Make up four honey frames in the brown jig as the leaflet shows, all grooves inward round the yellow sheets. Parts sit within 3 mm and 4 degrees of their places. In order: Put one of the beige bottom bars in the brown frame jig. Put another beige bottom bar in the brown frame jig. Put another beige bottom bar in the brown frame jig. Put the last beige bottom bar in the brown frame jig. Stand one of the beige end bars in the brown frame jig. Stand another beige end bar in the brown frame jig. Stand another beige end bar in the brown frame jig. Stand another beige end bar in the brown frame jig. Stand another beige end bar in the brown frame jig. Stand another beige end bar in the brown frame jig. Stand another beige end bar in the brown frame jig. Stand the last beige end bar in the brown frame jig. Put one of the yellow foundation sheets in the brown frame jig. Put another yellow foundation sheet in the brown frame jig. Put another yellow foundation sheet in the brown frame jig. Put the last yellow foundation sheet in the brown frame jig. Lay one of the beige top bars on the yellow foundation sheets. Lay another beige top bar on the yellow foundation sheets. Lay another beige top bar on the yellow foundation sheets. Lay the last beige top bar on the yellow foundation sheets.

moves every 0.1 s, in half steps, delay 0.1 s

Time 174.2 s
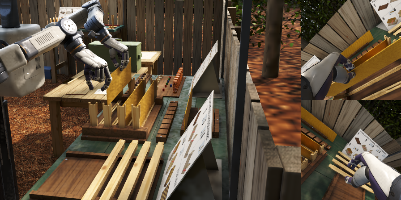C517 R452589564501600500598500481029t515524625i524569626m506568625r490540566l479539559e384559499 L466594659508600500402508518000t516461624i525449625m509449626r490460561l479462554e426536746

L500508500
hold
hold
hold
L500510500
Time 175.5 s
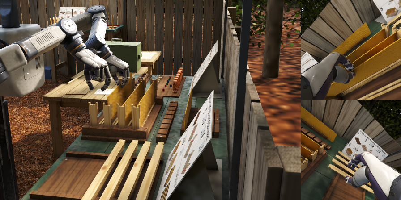C517 R452589564501600500598499481029t515524625i524569626m506568625r490540566l479539559e384559499 L466616659508600500402507518000t516461624i525449625m509449626r490460561l479462554e433544743

L497536499
L498524501
L498518501
hold
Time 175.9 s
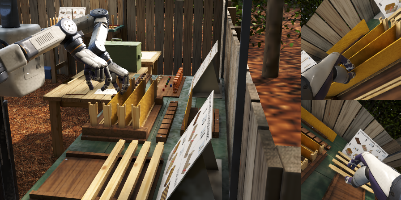C517 R452589564501600500598500481029t515524625i524569626m506568625r490540566l479539559e384559499 L466622659508600500402508518000t516461624i525449625m509449626r490460561l479462554e434548743

L500504500
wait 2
L500500500t501489496i498505498m498505497l500501500
Lt501500500i500501500m500501500l500500501
Lt500502500i500498500m500498500l500499500
L500498500t500504500i500496500m501496500l500499500
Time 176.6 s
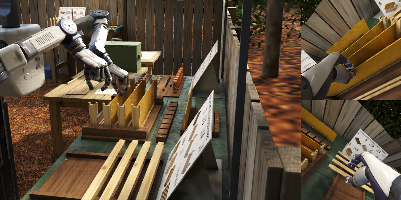C517 R452589564501600500598500481029t515524625i524569626m506568625r490540566l479539559e384559499 L466623659508600500402508518000t516464625i525448626m509448626r490460561l479462555e435548743

L500488500t499509500i501490500m502484500r500500501l500500501
L504476498t499511500i500487500m500486499r500500502l500500503
L512460498t499505500i499490500m498491499
L527450495r500500502l500499503e490470499
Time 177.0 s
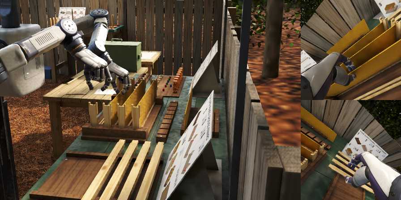C517 R452589564501600500598499481029t515524625i524569626m506568625r490540566l479539559e384559499 L466620659508600500402508518021t515472624i525438625m510435625r490460562l478462556e434546743

L557456487t500498500i499499500m498501500r500500502l501500502e501470488
L586472483499500503500r500500502e513478474
L605486479500500504500r500500502l500500501
L608492478m499500500
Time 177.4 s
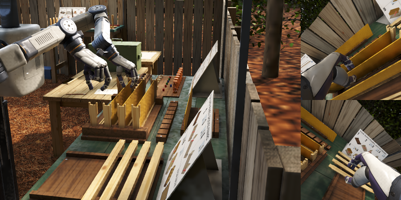C517 R452588564501600500598499481029t515524625i524569626m506568625r490540566l479539559e384558499 L479612657507600500402506518021t515471624i524435625m507435625r490460565l479462559e435541739

L608494478499500503500
L607496479499500503500e532498451
L607498479e532498446
L608502478501502502500e535506442
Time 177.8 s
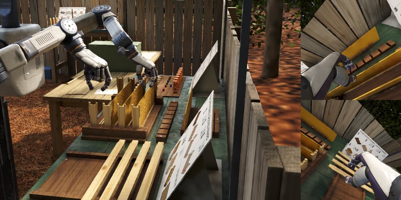C517 R452589564501600500598499481029t515524625i524569626m506568625r490540566l479539559e384559499 L501611652504600500402504518021t515471624i524435625m506435625r490460566l478461559e442541729

L607508479e536516440
L607514479499500503500e535522435
L605520479
L603522480
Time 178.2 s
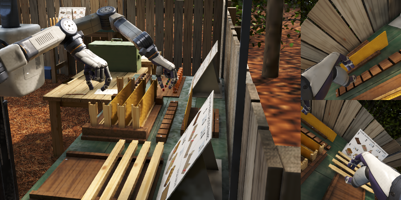C517 R452589564500600500598499481029t515524625i524569626m506568625r490540566l479539559e384559499 L526613647501600500402501519021t515471624i524435625m506435625r490460566l478461559e450546715

L591524483500500500500
L574524485501500502500
L553518489
L533512494
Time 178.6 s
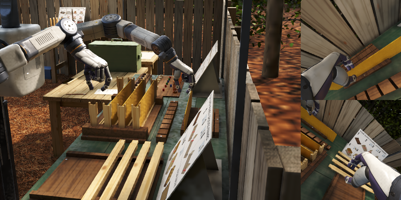C517 R452589564500600500598500481029t515524625i524569626m506568625r490540566l479539559e384559499 L541617644500600500402500519021t515471624i524435625m506435625r490460566l478461559e455554702

L515506499
hold
hold
hold
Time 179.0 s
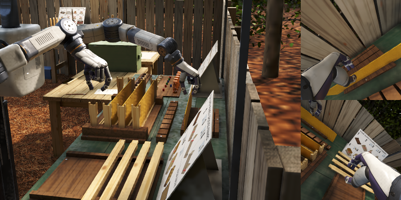C517 R452588564501600500598499481029t515524625i524569626m506568625r490540566l479539559e384559499 L543618644500600500402500519021t515471624i524435625m506435625r490460566l478461559e456556700

L503508501t500495500i500505500m500504500
L503516501
L500528500498498501500t500495500i500505500m500504500e503508494
L500534500t500495500i500505500m500504500
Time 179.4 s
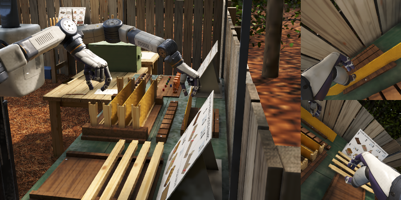C517 R452589564501600500598500481029t515524625i524569626m506568625r490540566l479539559e384559499 L544621644500600500402500519012t515467624i524440625m506439625r490460566l478461559e456557700

L500532500t500495500i500505500m500504500
L500524500t500495500i500505500m500504500
L500512500t500495500i500505500m500505500
Lt500495500i500505500m500504500
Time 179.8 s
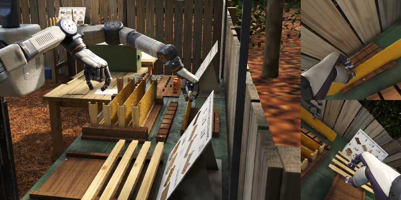C517 R452589564501600500598500481029t515524625i524569626m506568625r490540566l479539559e384559499 L544626644500600500402500518001t515461625i524446626m506445625r490460566l478461559e456559699

Lt500500499i500502500m500505500
Lt500497499i499502499m500501500
Lt501488496i498506498m500503498r500499499l501499499
Lt502480493i498509497m500505497r500500497l501499497
